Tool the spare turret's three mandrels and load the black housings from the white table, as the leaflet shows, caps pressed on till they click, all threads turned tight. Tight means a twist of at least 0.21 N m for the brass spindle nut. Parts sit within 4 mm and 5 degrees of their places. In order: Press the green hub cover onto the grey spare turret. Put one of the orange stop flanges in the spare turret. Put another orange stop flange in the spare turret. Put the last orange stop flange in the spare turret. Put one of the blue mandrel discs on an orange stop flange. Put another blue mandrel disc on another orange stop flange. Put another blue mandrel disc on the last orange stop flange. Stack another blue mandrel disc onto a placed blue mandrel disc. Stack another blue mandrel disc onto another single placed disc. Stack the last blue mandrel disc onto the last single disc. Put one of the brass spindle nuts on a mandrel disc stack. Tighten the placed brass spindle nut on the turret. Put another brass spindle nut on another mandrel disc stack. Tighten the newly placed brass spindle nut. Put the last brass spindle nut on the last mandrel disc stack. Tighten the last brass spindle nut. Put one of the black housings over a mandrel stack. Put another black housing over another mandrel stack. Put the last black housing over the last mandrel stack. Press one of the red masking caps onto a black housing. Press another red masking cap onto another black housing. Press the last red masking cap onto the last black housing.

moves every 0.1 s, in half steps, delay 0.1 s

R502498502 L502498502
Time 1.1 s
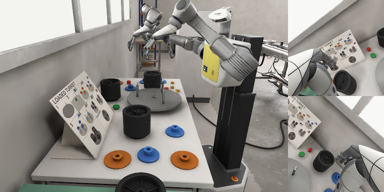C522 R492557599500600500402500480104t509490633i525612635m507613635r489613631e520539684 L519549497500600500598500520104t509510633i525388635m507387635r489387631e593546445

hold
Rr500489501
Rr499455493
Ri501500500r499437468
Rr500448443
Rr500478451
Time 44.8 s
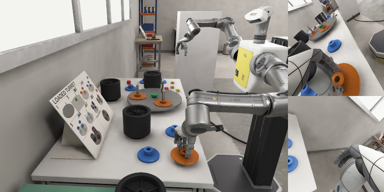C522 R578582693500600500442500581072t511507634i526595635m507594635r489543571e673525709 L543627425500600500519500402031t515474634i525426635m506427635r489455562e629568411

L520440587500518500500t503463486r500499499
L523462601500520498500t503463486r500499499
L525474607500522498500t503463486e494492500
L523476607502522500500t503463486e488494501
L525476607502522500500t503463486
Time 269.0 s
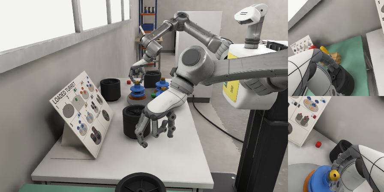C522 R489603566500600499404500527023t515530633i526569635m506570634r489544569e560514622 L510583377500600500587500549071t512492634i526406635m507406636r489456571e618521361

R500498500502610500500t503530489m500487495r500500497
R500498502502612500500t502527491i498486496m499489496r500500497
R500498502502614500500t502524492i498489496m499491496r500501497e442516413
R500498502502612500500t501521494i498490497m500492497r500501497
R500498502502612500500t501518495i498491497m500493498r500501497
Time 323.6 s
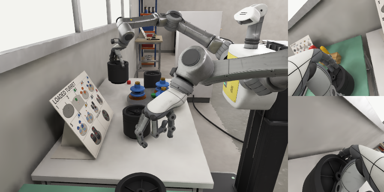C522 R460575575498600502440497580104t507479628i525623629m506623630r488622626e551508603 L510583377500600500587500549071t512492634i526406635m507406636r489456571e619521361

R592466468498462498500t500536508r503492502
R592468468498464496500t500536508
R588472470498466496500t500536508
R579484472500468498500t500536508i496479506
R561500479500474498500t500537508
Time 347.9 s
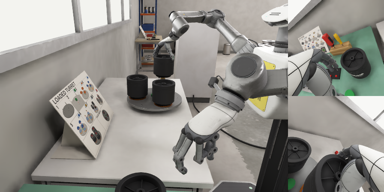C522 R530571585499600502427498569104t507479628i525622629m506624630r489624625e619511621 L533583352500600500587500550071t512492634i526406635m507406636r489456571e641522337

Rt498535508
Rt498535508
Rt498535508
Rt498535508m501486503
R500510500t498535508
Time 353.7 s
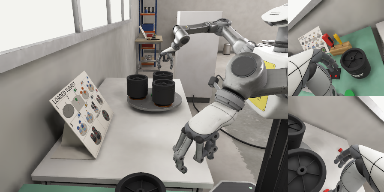C522 R538592612500600500412500547070t512508634i525595636m506593635r490544572e640527632 L533583352500600500587500550071t512492634i526406635m507406636r489456571e641522337

R523574565500482500500i500496500
R518584551500486502500i500496500
R512592533498492502500t500504500i500498500m500497500r500500499
R507584518498496500500t500501500m501500500
R504564506500498500500i500499500m500501500
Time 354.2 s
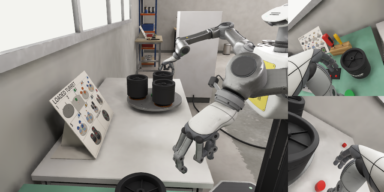C522 R542614624500600499407501537061t512513634i525591636m507589635r490544571e644531634 L533583352500600500587500550071t512492634i526406635m507406636r489456571e641522337

R502538500
Rt500499500e488494497
R504502498
R502496498
hold
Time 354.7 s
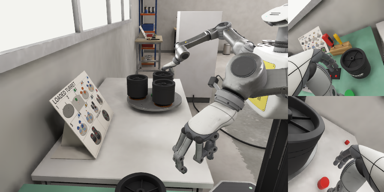C522 R542619624500600500407500537062t512512634i525590636m506590635r490544571e642531633 L533583352500600500587500549071t512492634i526406635m507406636r489456571e641522337

R502510498t501503500i500497500m500497500
R504528498t501507500i500493500m500493500
R504548498t502510500i500491500m500490500
R504560498t502511500i500490500m500489500
R502558498t502510500i500489500m500489500
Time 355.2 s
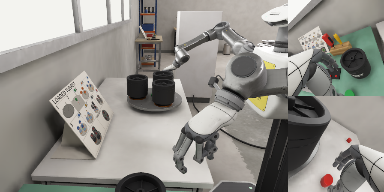C522 R542628624500600500407500537042t514522634i525580636m506580635r490544571e637531633 L533583352500600500587500550071t512492634i526406635m507406636r489456571e641522337

R502546500t501509500i500489500m500489500
R502528500t501509500i500489500m500489500
Rt501508501i500494500m500498500
Rt500506498i500497498m500498498
Rt502521493i498491496m500491495r499500497
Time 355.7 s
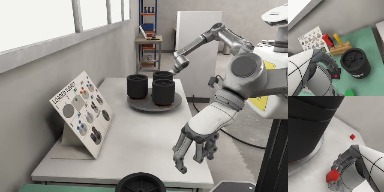C522 R542635623500600500407500537026t515529635i526571636m506571636r490544571e633532633 L533583352500600500587500549071t512492634i526406635m507406636r489456571e641522337

R502502500t503532487i497483494m500484493
Rt503533486i497482494m500484493r500500497
Rt503533486i497481494m499484493r500500497
Rt503533486r500500497
Rt503533486m499483493r500500497
Rt503533487r500501497
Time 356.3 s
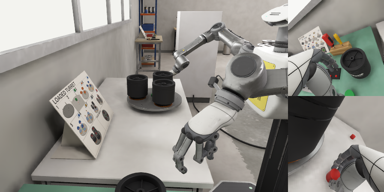C522 R542635623500600500407500537024t515531633i525571635m506570635r489544565e633532633 L533583352500600500587500550071t512492634i526406635m507406636r489456571e641522337

R502482500t503533487r500501497
R502454500t503533486i498481493r500501497
R502420500t503533486m500484493r500501498
R502396500t503533486r500501498
R502384498t503533486r500502499
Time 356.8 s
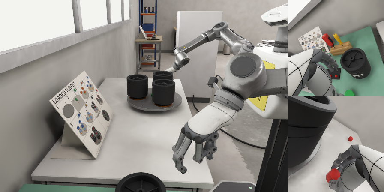C522 R542624624500600500407500537023t515531633i526570635m506570635r489545561e642531634 L533583352500600500587500549071t512492634i526406635m507406636r489456571e641522337

R502382498t503533486r500501499
R498382494500502500500t503533486
R495384486500506500500t503533486
R490394465500510498500t503533486
R483410439500518498500t503533486
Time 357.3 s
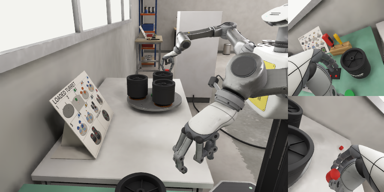C522 R541594622499600500408499539023t515531633i527570635m507570635r489547560e648530633 L533583352500600500587500550071t512492634i526406635m507406636r489456571e641522337

R474432415500524500500t503533486
R469456398500530500500t503533486
R467474390500532498500t503533486e391448467
R467486386502532498500t503533486e384442456
R474502409502526500500t503533486
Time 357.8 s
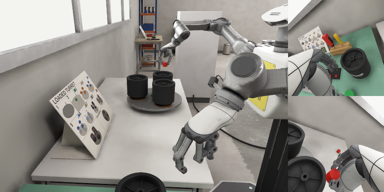C522 R534581598500600499420500560023t515531633i527570635m507570635r489547560e626519627 L533583352500600500587500550071t512492634i526406635m507406636r489456571e641522337

R487526445500516500500t503533487
R497532478t503533487
R502518496500502500500t503533486
Rt503533486
Rt503533486
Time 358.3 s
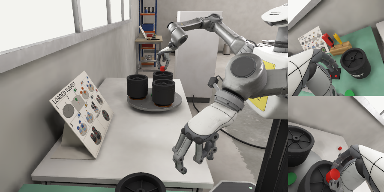C522 R531585587500600500427500568023t515530633i527570635m507570635r489547560e617517624 L533583352500600500587500549071t512492634i526406635m507406636r489456571e641522337

Rt503533486
Rt503533486
R502502502t503533487
R504514502t503533487
R504528502t503533487i496481493
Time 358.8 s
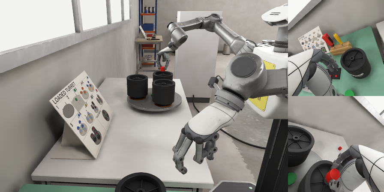C522 R531586587500600500427500568023t515530633i527570635m507570635r489547560e617517624 L533583352500600500587500550071t512492634i526406635m507406636r489456571e641522337

R504530500t503533486
R502526500t503533486
R502520500t503533486
R502518502t503533487
R502518502t503533486
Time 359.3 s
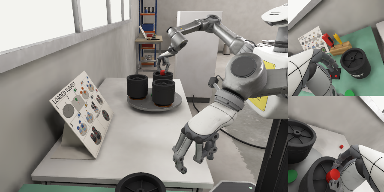C522 R531593587500600500427500568024t515530633i525570635m506570635r489547560e615519624 L533583352500600500587500550071t512492634i526406635m507406636r489456571e641522337

R504520502t503534487m500485494
R502520502t503533487
Rt503534487i498482494m499484493
R502510502t503534487
R502502502t503534487
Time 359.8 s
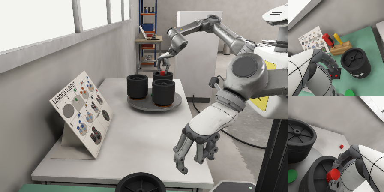C522 R531593587499600500427499568023t515530633i526570635m506570634r489547560e615519624 L533583352500600500587500549071t512492634i526406635m507406636r489456571e640522337

R502494502t503534487
R502488500t504534487
R502488500t504534487
R504490500t504534486
Rt503534486
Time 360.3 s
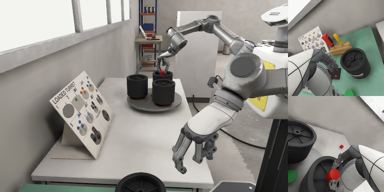C522 R531592588500600500427500568023t515530633i526570635m505569634r489547560e616519624 L533583352500600500587500550071t512492634i526406635m507406636r489456571e641522337

Rt503534486
Rt503534486
Rt502526491i498486495m500488495
R502502500t501509498i499495499m500496499
R502506500t500499500i500501500m500501500
hold
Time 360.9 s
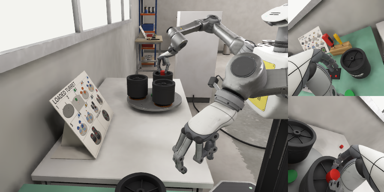C522 R531593588500600500427500568026t515528634i526571635m505570635r489547560e615519624 L533583352500600500587500550071t512492634i526406635m507406636r489456571e641522337

Ri500501500
R504494500t500500499i500501500m500501500
R502488500t500498500i500503500m500503500
R502468502t499494500i500507500m500508500r500499503e504488496
R496452504t499492500i500509500m501510500r500497506e506484494
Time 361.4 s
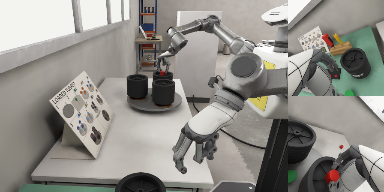C522 R531590588500600500427500568034t514525633i526575635m505575635r489546561e616518624 L533583352500600500587500550071t512492634i526406635m507406636r489456571e641522337

R467456516t498490500i499510500m501511500r500498508e488488489
R435472529t498490501i499510500m501511501r500498507
R416486536t499492501i500508500r500500505
R416492538500502500500i500505500r500500503
R434494531m500501500
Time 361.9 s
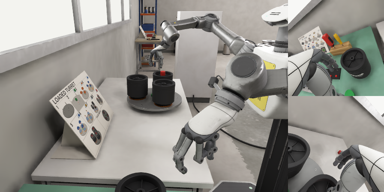C522 R515583594501600500427501569062t512512634i526589635m507590636r489544571e609517620 L533583352500600500587500550071t512492634i526406635m507406636r489456571e641522337

R457494522
R481496511
hold
hold
hold
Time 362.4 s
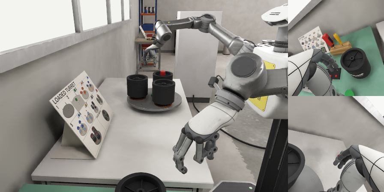C522 R509583597500600500428500569063t512511634i526590635m507590636r489544571e605518619 L533583352500600500587500550071t512492634i526406635m507406636r489456571e641521337

hold
B503494500
R502498500 B507483500
B513470501
B517459501
B521451501
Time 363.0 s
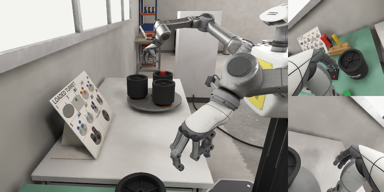C522 R506582605500600500427500569063t512511634i526590635m507590636r489544571e601518630 L530583360500600500587500550071t512492634i526406635m507406636r489456571e637522348

B524444501
B526441501
B525441501
B524443501
B523447501
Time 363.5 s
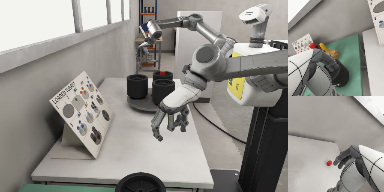C522 R494583635500600500427500569063t512511634i526590635m507590636r489544571e589518660 L519583390500600500587500550071t512492634i526406635m507406636r489456571e627522379

B520455500
B515465500
B509477500
B504489500
hold
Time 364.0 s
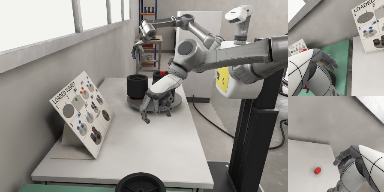C522 R487583655501600499427501568063t512511634i526590635m507590636r489544571e583517677 L512582410500600499587500550071t512492634i526406635m507406636r489456571e621521395

hold
hold
hold
hold
hold
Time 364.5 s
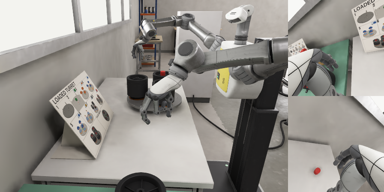C522 R487583654500600500427500568063t512511634i526590635m507590636r489544571e583518676 L512583409500600500587500550071t512492634i526406635m507406636r489456571e621522395

hold
hold
hold
hold
R488520509
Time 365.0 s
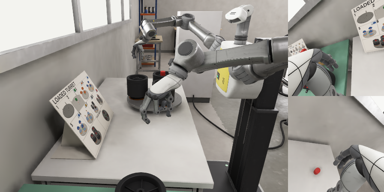C522 R487583654500600500427500568063t512511634i526590635m507590636r489544571e583518676 L513583409500600500587500550071t512492634i526406635m507406636r489456571e621522395

R471542517
R457564522
R447574525
R445580529500502502500
R445582529
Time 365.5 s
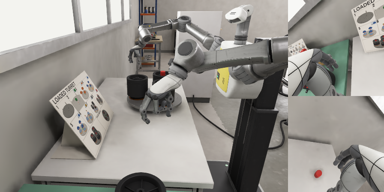C522 R477597659501600500427501569063t512511634i526590635m507590636r489544571e573525673 L512583409500600500587500550071t512492634i526406635m507406636r489456571e621522395

R449584528
R457582524
R473568515
R488550505e477522487
R498526502
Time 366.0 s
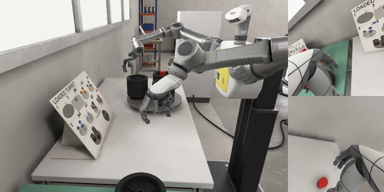C522 R466617665501600499428501569063t512511634i526590635m507590636r489544571e563535670 L512583409500600500587500550071t512492634i526406635m507406636r489456571e621521395

hold
hold
hold
hold
hold
R504518500t500503500i500497500m500496500
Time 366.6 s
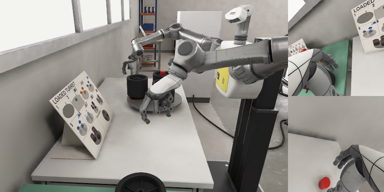C522 R466619665500600500428500569063t512511634i526590635m507590636r489544571e563535669 L512583409500600500587500550071t512492634i526406635m507406636r489456571e621521395

R506540502t501506500i500493500m500493500
R506558504500502500500t502509500i500490500m500490500
R504562504t502510500i500489500m500489500
R504554500t502511500i500489500m500489500
R504538500t502510500i500489500m500489500
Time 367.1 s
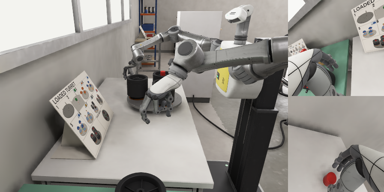C522 R466633665500600500428501570036t514523634i526576636m507575636r489544571e560542669 L512583409500600500587500550071t512492634i526406635m507406636r489456571e621521395

R502518500t502510500m500494500
Rt501506500i500494500
Rt500506498i499496499m500495498
R502502500t502520493i498489496m500488495r500500497
Rt503533487i497483494m499482492
